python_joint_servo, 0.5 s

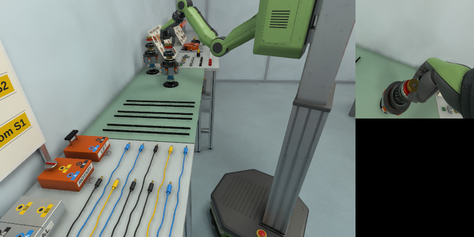R joints 51 -5 87 -101 -5, 665 -103 1053, 0 0 -100, 99 15 0, 25, tips 13 19 125, 17 73 126, 6 45 70, -10 42 62. Torso joints 706. Base. Camera -124 899 1303, 51 -69 -51, -82 -58 -4
arm.servo_j([0.887, -0.093, 1.515, -1.758, -0.096])
arm.gripper.move(0.025)
arm.move_thumb(0.013, 0.019, 0.125)
arm.move_index(0.017, 0.073, 0.126)
arm.move_middle(0.006, 0.045, 0.070)
arm.move_ring(-0.010, 0.042, 0.062)
torso.move(0.706)
base.move(0.000, 0.000, 0.000)

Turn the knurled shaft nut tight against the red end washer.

arm.gripper.move(0.000)
arm.move_thumb(0.001, 0.036, 0.125)
arm.move_index(0.030, 0.056, 0.124)
arm.move_middle(0.006, 0.045, 0.069)
arm.move_ring(-0.010, 0.042, 0.061)
